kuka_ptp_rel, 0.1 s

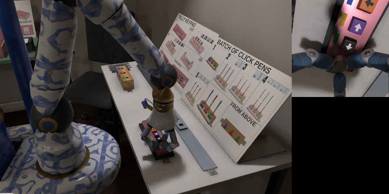R joints -4 9 3 134 -1 36 2, 370 41 33, 0 0 -100, 99 10 0, 22, tips 0 -20 131, 17 9 131, -16 8 130. Torso joints 437. Camera 306 -586 596, 2 86 -52, 100 -3 -2

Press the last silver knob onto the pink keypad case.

PTP_REL {A1 -0.77, A2 -2.14, A3 0.50, A4 -0.46, A5 0.13, A6 2.59, A7 1.16}
GRIP(48.8)
SET_thumb({thumb_x 0.0, thumb_y -3.4, thumb_z 3.3})
SET_index({index_x 4.9, index_y 3.5, index_z 5.2})
SET_middle({middle_x -4.9, middle_y 2.6, middle_z 6.2})
